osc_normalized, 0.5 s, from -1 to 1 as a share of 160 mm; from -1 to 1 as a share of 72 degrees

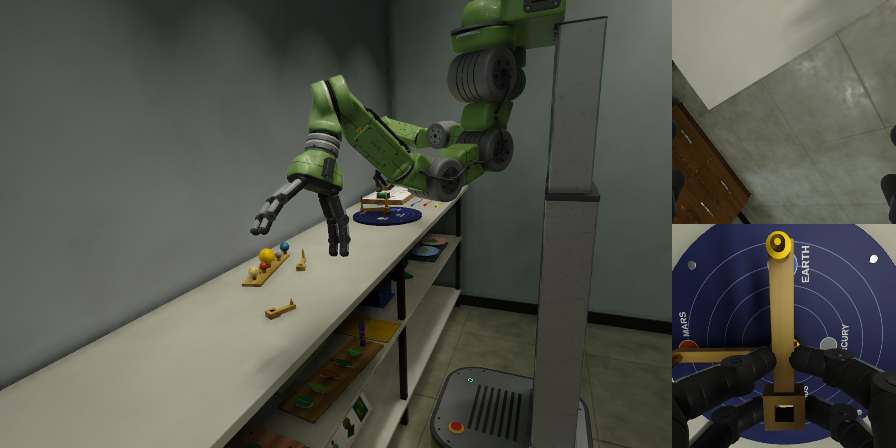R 554 -428 132, 0 0 -100, -100 0 0, 6, tips 18 -11 144, 18 11 143, -18 18 145, -18 -18 145. L 293 675 246, 4 49 -87, -54 -72 -44, 126, tips 18 74 147, 18 -74 147, -18 -74 147, -18 74 147. Base. Camera -65 1216 437, 46 -85 -25, -89 -46 -7

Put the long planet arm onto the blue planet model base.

[0.002, 0.000, -0.239, 0.000, 0.001, 0.007, 1.00, 0.000, 0.000, 0.000, 0.000, 0.000, 0.000, 0.000, 0.000, 0.000, 0.000, 0.000, 0.000, 0.000, 0.000, 0.000, 0.000, 0.000, 0.000, -1.00, 0.000, 0.000, 0.000, 0.000, 0.000, 0.000, 0.000, 0.000, 0.000, 0.000, 0.000, 0.000, 0.000, 0.000, 0.000]
